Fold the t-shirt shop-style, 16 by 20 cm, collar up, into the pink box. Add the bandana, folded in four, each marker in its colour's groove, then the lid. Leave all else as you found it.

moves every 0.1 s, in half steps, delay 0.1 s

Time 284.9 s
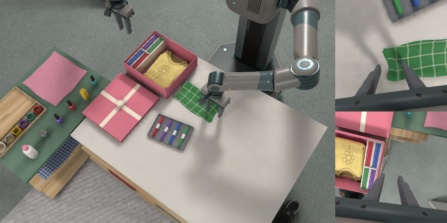C564 R424839532500600500418500557039e430785616 L527880436499600500425500566060e610792429

hold
hold
hold
L489508501502494501496
L477518502503490503495
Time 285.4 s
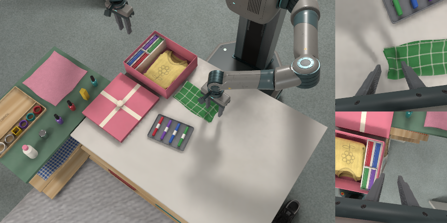C564 R424839532500600500418500557039e430785616 L527879435500600500425500566056e610792429

L477526502503490503500
L487526502
L496522502
L502516501
L502510501
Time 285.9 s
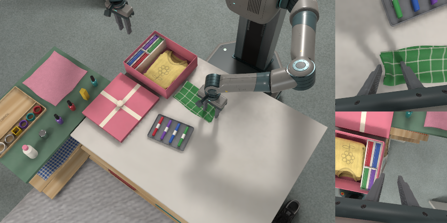C564 R424839532500600500418500557039e430785616 L523885436499600501422498562055e607795429

L502506501
hold
L502500501499500502495
L500500503
L499500504500500500497
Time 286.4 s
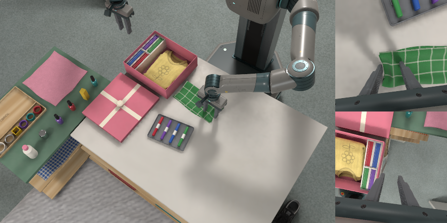C564 R424839532500600500418500557039e430785616 L523885436498600501422498562050e607796429

L499500504
L497500503500500500495
L496500505
L496500505500500500497
L498500506
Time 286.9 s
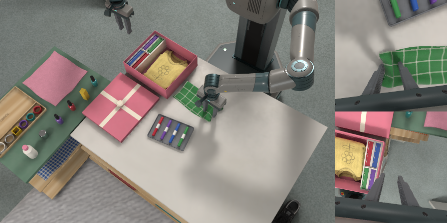C564 R424839532500600500418500557039e430785616 L522885436498600501422498562039e606796429

L499500504500500500495
L499500504
L499500504500500500497
L496500505
L496500505500500500496
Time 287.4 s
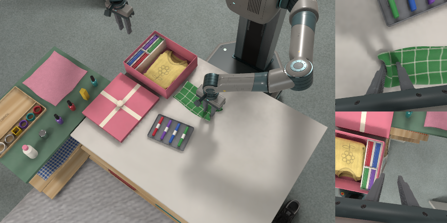C564 R424839532500600500418500557039e430785616 L521885437498600501422498562031e605796429

L496500505
L498500506500500500496
L499500504
L499500504500500500496
L497500503
